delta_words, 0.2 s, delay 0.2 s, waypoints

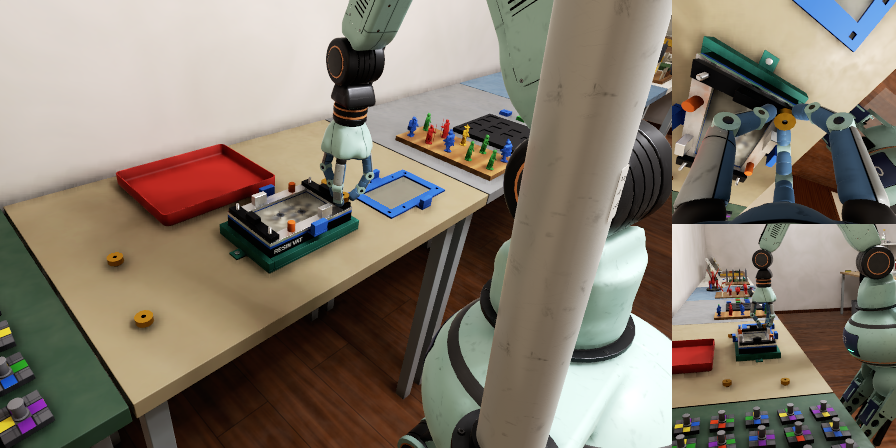R 46 433 761, 0 100 1, 71 0 -70, 22, tips 0 -18 147, 17 10 147, -17 10 147. Base. Camera 509, 4 55 83, 100 -8 0

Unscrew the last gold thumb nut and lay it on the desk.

R down 2 ccw 3 close 16t500507497i493496496m507496496 B499500500
